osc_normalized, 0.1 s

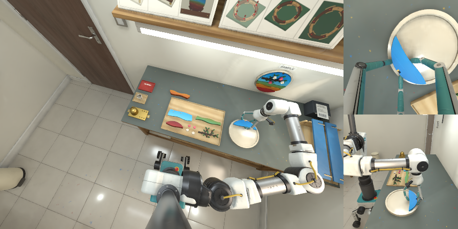R 535 -510 30, 0 0 -100, -37 93 1, 58, tips 0 -34 199, 34 19 200, -29 17 199. Base. Camera 150 -1 943, 35 7 -93, 18 -98 -1

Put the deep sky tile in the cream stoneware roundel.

[0.006, -0.001, 0.004, 0.000, 0.000, 0.000, 0.33, 0.000, -0.013, 0.001, 0.019, 0.007, 0.000, -0.013, 0.000, 0.001, 0.000, 0.000, 0.000]
